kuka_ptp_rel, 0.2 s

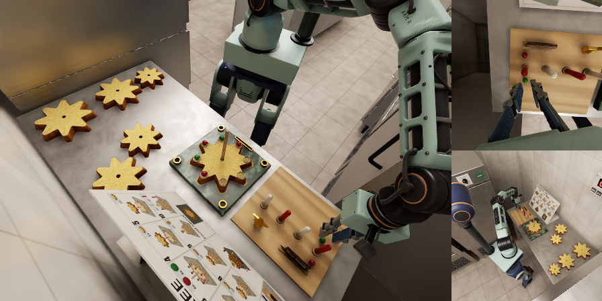R joints -57 66 -38 61 38 65 20, 532 406 73, 0 0 -100, 0 -100 0, 23. Torso joints 432. Base. Camera 781 153 608, -55 -14 -82, -40 91 11

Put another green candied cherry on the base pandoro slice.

PTP_REL {A1 0.39, A2 0.76, A3 0.16, A4 -1.08, A5 0.06, A6 0.15, A7 0.25}
